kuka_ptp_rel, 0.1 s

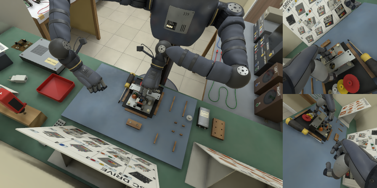R joints 111 60 -124 91 -43 56 109, 520 -284 109, 0 0 -100, 15 99 0, 17, tips 17 25 107, 17 70 108, 6 43 74, -10 40 66, -21 39 60. L joints 81 12 -94 116 42 -93 98, 436 -63 75, 1 -2 -100, -99 13 -1, 48, tips 15 -15 124, 24 -78 125, 6 -78 125, -10 -41 61, -21 -39 56. Torso joints 654. Camera 869 -32 708, -54 -6 -84, -26 96 10

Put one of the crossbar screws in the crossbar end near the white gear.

R: GRIP(17.0)
L: PTP_REL {A1 0.44, A2 -0.06, A3 0.69, A4 0.37, A5 0.73, A6 -0.63, A7 -0.11}
L: GRIP(48.8)
